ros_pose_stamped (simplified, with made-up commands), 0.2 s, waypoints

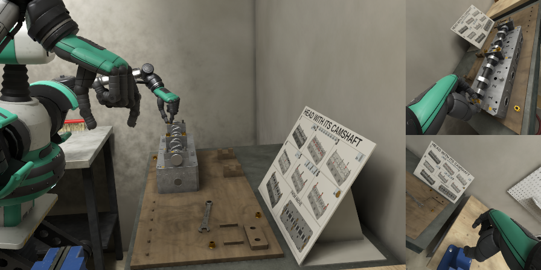R 347 -346 1216, 0 0 -100, 100 1 0, 30, tips 15 16 125, 15 78 126, 6 44 74, -10 40 66, -22 39 59. L 402 562 1009, 4 -4 -100, -77 64 -6, 2, tips 15 -34 124, 17 -57 125, 7 -45 63, -10 -43 56, -22 -42 51. Base. Camera 461 -944 1341, 5 97 -26, 100 -6 -5
right_pose: {position: {x: 0.3471, y: -0.3464, z: 1.2157}, orientation: {x: 0.704, y: 0.710, z: 0.000, w: 0.001}}
right_gripper: {position: 0.0302}
right_thumb: {thumb_x: 0.0147, thumb_y: 0.0155, thumb_z: 0.1246}
right_index: {index_x: 0.0150, index_y: 0.0778, index_z: 0.1257}
right_middle: {middle_x: 0.0062, middle_y: 0.0437, middle_z: 0.0739}
right_ring: {ring_x: -0.0098, ring_y: 0.0402, ring_z: 0.0658}
right_little: {little_x: -0.0215, little_y: 0.0392, little_z: 0.0595}
left_pose: {position: {x: 0.4022, y: 0.5624, z: 1.0092}, orientation: {x: -0.426, y: 0.904, z: -0.026, w: 0.012}}
left_gripper: {position: 0.0024}
left_thumb: {thumb_x: 0.0153, thumb_y: -0.0336, thumb_z: 0.1236}
left_index: {index_x: 0.0171, index_y: -0.0567, index_z: 0.1249}
left_middle: {middle_x: 0.0067, middle_y: -0.0453, middle_z: 0.0626}
left_ring: {ring_x: -0.0103, ring_y: -0.0428, ring_z: 0.0557}
left_little: {little_x: -0.0219, little_y: -0.0422, little_z: 0.0507}
base: {forward: 0.0000, left: 0.0000, turn_left: 0.000}

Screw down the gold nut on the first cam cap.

right_pose: {position: {x: 0.3477, y: -0.3466, z: 1.2153}, orientation: {x: 0.704, y: 0.710, z: -0.001, w: 0.001}}
right_gripper: {position: 0.0304}
right_thumb: {thumb_x: 0.0147, thumb_y: 0.0156, thumb_z: 0.1246}
right_middle: {middle_x: 0.0061, middle_y: 0.0440, middle_z: 0.0741}
right_ring: {ring_x: -0.0098, ring_y: 0.0402, ring_z: 0.0660}
right_little: {little_x: -0.0214, little_y: 0.0393, little_z: 0.0595}
left_pose: {position: {x: 0.4019, y: 0.5622, z: 1.0093}, orientation: {x: -0.182, y: 0.983, z: -0.028, w: 0.006}}
left_gripper: {position: 0.0000}
left_thumb: {thumb_x: 0.0154, thumb_y: -0.0437, thumb_z: 0.1205}
left_index: {index_x: 0.0180, index_y: -0.0466, index_z: 0.1211}
left_middle: {middle_x: 0.0066, middle_y: -0.0445, middle_z: 0.0630}
left_ring: {ring_x: -0.0103, ring_y: -0.0437, ring_z: 0.0552}
left_little: {little_x: -0.0212, little_y: -0.0413, little_z: 0.0513}
base: {forward: 0.0000, left: -0.0001, turn_left: 0.000}
